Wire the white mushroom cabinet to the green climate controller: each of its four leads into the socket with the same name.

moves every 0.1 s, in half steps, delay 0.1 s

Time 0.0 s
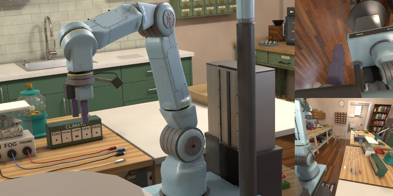C513 R456584547499600499457500590072e505528613

hold
R500504509500506500500
R498508523499514502500
R497516547499526502500
R495526570499540502495
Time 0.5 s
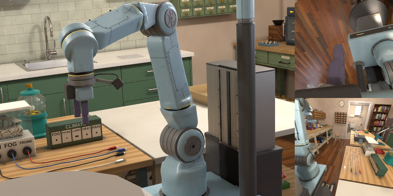C513 R456586553499600499468500595072e508527616

R494534592500554504500
R493538604500562504500
R493540609500564504500
R492540610502564505496
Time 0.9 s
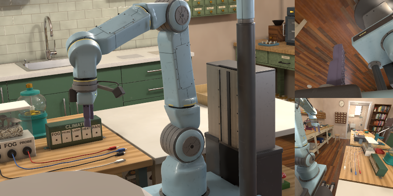C513 R454595575495600500512501599067e519525624

R492540610503564503500
R493540609503564503500
R494540611505564504500
R495538609505564504495
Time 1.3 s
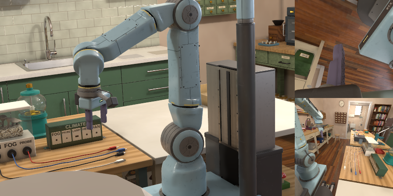C513 R452605602493600505562500578061e527525628

R492540610505564504500
R494540611505566502500
R494540611505566502500
R493542613505564502496
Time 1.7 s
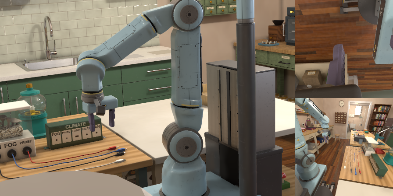C513 R451614627495599511592500539056e526525628

R494544611506564501500
R494546616504566500500
R494546618504564500500
R495548620507564499497
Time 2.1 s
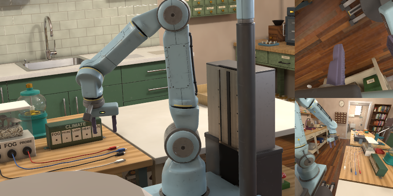C513 R450623649501599515600500496054e516525629

R493550619507564499500
R494552618505560498500
R494554618505558498500
R492556617505554498500
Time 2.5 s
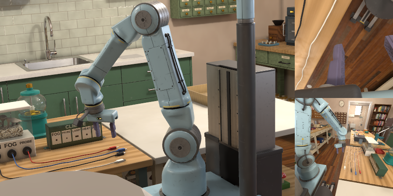C513 R449636679511598516585500447051e496529636

R493560615504550500500
R493562615503546499500
R492558606503540499500
R492554597503536499500e433552571
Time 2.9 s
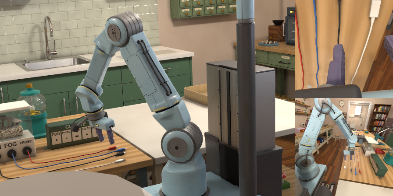C513 R448649703517598513562500421051e475539649

R494544576501528498500e453544560
R495530550501520498500e469534541
R495516526
R498506510502502501500
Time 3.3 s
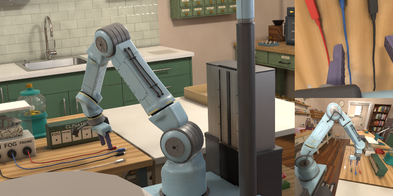C513 R448655713519597511551500414051e468546659

hold
R499498497500500500500
hold
R500500500500500500471
R503502508
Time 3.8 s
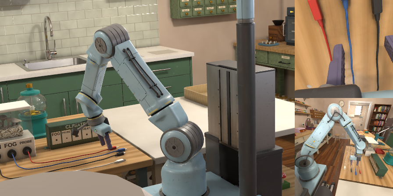C513 R448655713519597512551500414051e468546659

R506504520
R512506536
R520508553
R521514555
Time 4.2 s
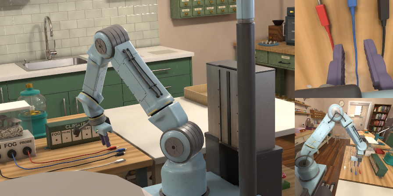C513 R450656719519597512551500414022e468548664

R519520546
R514524528
R508522512
R504520502
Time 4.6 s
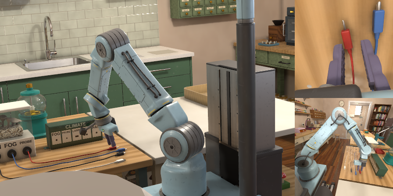C513 R453660728520597511551500414022e467552670

R502520501
R502514501
hold
hold
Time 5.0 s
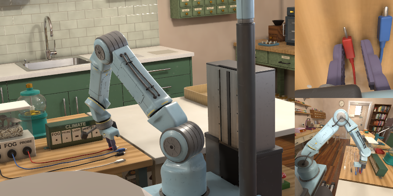C513 R454663728520597512551500414022e466554671

R500500500500500500478
hold
hold
hold
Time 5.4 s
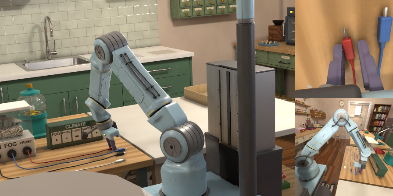C513 R454663728519597512551500414011e466554671

hold
hold
hold
hold
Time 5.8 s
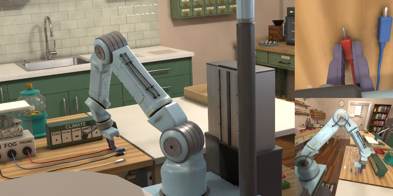C513 R454663728520597512551500414010e466554671

R498486499500498500500
R494470499500494500500
R480460500500480500500
R464460502500464500500
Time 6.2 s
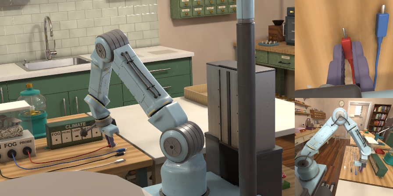C513 R452658728519597513557500418010e468551669

R452474500500450500500
R444488499500444500500
R441496500500440500500
R442500498500440500500
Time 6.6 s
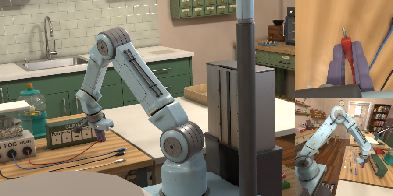C513 R440654728512597519585500448010e469550668

R439500499500440500500e504504515
R439500499500440500500e505506518
R441500500501440503500
R440500497501438503500
